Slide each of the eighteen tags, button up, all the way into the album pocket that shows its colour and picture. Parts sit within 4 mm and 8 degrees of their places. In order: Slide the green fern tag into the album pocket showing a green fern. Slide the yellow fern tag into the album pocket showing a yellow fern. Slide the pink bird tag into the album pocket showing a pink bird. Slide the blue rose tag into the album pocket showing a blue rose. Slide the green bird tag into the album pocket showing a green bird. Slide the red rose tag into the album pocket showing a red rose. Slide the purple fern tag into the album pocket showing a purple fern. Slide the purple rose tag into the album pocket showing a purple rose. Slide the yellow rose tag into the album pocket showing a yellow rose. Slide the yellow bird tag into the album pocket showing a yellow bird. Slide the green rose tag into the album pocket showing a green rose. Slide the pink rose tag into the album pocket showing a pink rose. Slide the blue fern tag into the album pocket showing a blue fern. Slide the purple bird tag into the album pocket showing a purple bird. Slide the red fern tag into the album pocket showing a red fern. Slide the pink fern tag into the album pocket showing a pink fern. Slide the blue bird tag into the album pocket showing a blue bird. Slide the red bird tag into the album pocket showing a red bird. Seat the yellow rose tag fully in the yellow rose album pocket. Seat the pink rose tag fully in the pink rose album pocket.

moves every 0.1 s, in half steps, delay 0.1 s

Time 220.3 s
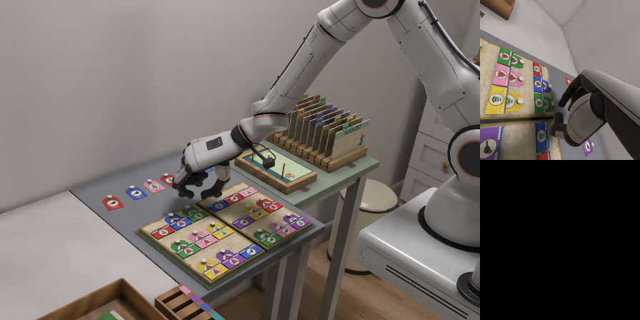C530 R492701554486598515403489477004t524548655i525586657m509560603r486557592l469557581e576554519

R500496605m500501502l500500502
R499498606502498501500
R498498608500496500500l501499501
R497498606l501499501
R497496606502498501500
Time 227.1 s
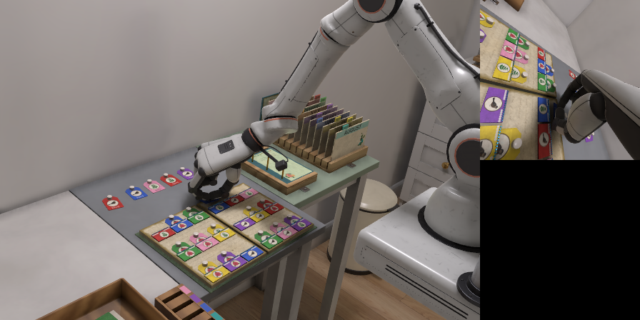C530 R499707559485597517405490471000t526559652i527574655m509564589r486561580l469559572e578558526

hold
Rt501508497
Rt501508497
R503496499t500502499i501498498m500498504r500499502l501499502
Rt499494501i499507500m500499506r500497509l502496506
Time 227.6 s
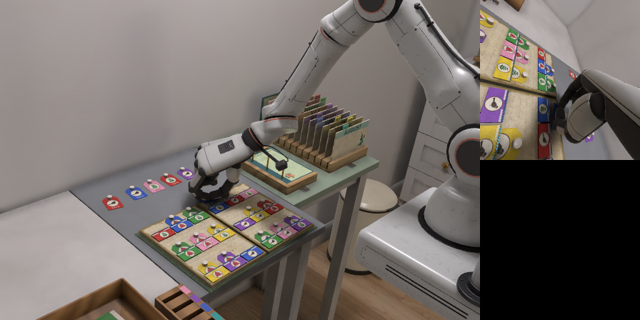C530 R499707559485597517405490471000t525558653i527574656m509564589r486561580l469559572e578558526

Rt499489502i499512501m499500510r500497512l500498508
R501494498m499499507r500498509l500499506
R502488501m500500504r500499506l500500503
R503478499i499501500m500500503l501500502
R507468499m500500503l501500502
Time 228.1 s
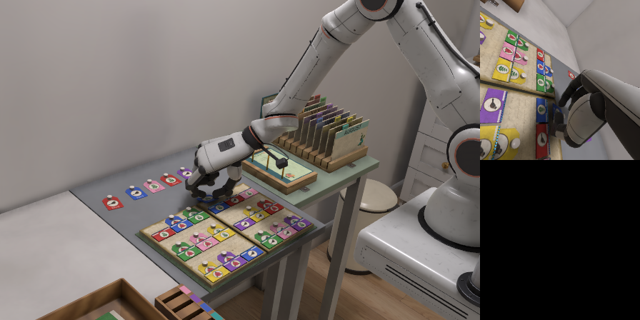C530 R499705559484597517405490471005t524548655i526586657m509562600r486557593l469556581e578557525

R513460500t500501500m500500503l500500503
R529456505m500500503
R539462508m500500503l500499502
R537476507m500500503
R528494504
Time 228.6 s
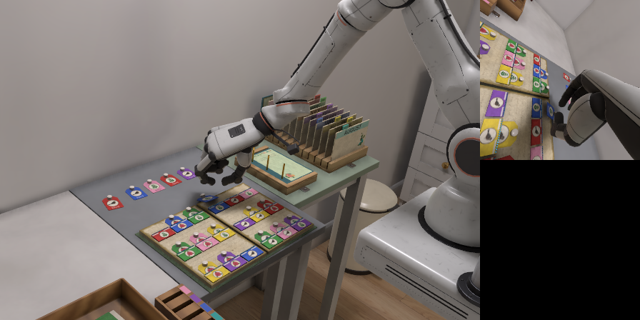C530 R506695560484597517405489471004t524548655i525586657m509562604r486557594l469556585e585550522

R514500503l501500500
hold
hold
R496500500497500496500
R489504503494500494500
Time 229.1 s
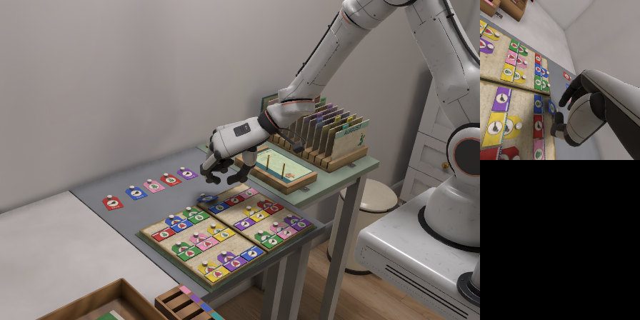C530 R508695560485597516405490471004t524548655i525586657m509562605r486557594l470555585e587549522

R477510508488500489500
R470514513480500482500
R464518517477500479500
R461522517478500477500
R465526515478500477500
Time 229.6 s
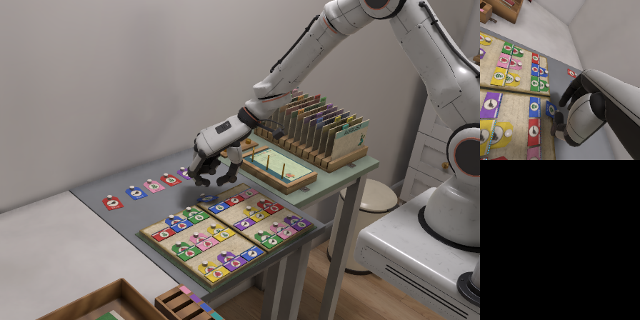C530 R500699563499600501404500472004t524548655i525586657m509562605r486557594l470555585e581556527

R473530512477502479500
R485526508484502484500
R494520503491502491500
R499508502
hold
